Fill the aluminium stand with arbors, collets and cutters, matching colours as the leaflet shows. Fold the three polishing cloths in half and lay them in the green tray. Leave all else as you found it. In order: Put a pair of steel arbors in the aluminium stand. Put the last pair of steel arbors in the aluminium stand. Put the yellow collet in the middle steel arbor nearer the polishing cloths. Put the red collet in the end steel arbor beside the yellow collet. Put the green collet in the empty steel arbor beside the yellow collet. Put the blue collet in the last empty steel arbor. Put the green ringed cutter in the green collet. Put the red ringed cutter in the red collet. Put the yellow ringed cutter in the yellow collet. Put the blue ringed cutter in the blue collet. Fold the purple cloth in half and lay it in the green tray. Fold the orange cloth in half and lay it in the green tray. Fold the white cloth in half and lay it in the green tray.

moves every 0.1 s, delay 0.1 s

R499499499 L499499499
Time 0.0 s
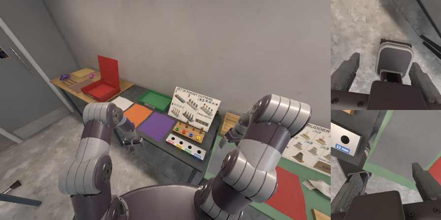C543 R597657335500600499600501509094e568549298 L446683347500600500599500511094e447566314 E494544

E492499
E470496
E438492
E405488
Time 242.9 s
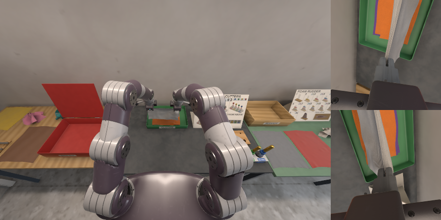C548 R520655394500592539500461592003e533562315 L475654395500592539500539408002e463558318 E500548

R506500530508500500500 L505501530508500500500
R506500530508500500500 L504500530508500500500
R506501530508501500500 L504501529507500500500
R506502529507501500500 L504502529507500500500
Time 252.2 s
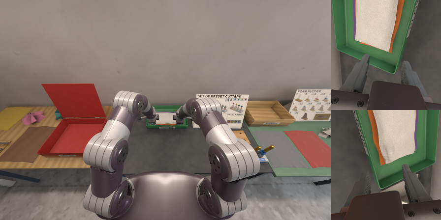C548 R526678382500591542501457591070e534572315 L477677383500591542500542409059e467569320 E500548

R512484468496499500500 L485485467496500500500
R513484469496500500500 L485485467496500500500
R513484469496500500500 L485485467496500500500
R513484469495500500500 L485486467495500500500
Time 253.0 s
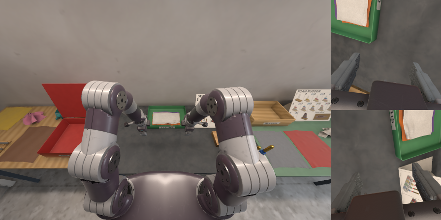C548 R537665357499594533500467594094e541552302 L464664357501594533500533406094e459550307 E500548

R503496491 L496498491
L499501497
hold
L500499498
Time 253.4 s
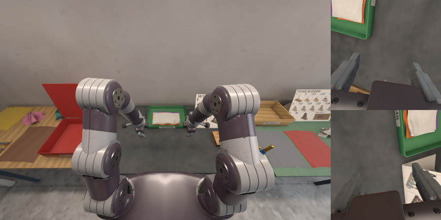C548 R538663354499595531500469595094e542548301 L463663354501595531500531405094e458547306 E500548

R500499498
hold
hold
hold
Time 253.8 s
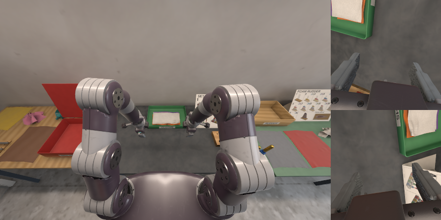C548 R538663354499595531500469595094e542548301 L463663354501595531500531405094e458547306 E500548

hold
hold
hold
hold
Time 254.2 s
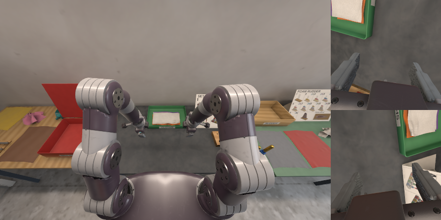C548 R538663354499595531500469595094e542548301 L463663354501595531500531405094e458547306 E500548

hold
hold
hold
hold
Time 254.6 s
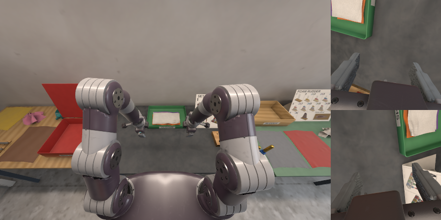C548 R538663354499595531500469595094e542548301 L463663354501595531500531405094e458547306 E500548

done
